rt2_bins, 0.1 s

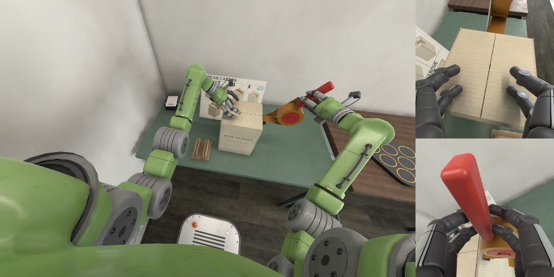R 657 -303 394, 89 33 -30, 7 -77 -64, 15, tips 17 -18 147, 18 13 144, -18 17 144, -18 -14 146. L 661 -11 288, 13 -73 -67, -99 -17 0, 76, tips 18 46 146, 18 -46 146, -18 -46 147, -18 46 146. Base. Head 12 55. Camera 103 13 784, 56 12 -82, 21 -98 0

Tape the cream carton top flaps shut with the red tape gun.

0 128 128 133 125 129 127 255 128 128 128 128 128 128 128 128 128 128 128 128 128 128 128 128 128 128 100 128 128 128 128 128 128 128 128 128 128 128 128 128 128 128 128 128
